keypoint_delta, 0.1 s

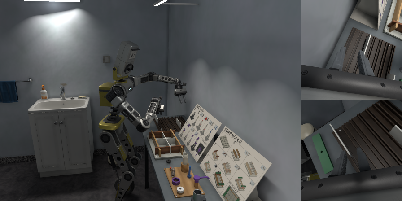R 73 700 1896, 15 75 65, 97 0 -22, 25. L 295 613 1970, 23 76 -60, -93 0 -37, 30. Base. Camera 1620, 0 29 96, 100 0 0

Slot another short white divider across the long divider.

R502499547473500498475500512 L500500500 B500500500
